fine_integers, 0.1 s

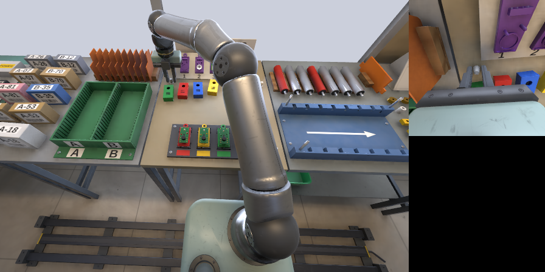R 617 332 18, 0 0 -100, 2 -100 0, 21. Camera 2 153 513, 54 3 -84, 5 -100 0
61653,33171,1776,31400,251,-55,2118

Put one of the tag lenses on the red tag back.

61559,33164,1771,31399,262,-60,1018
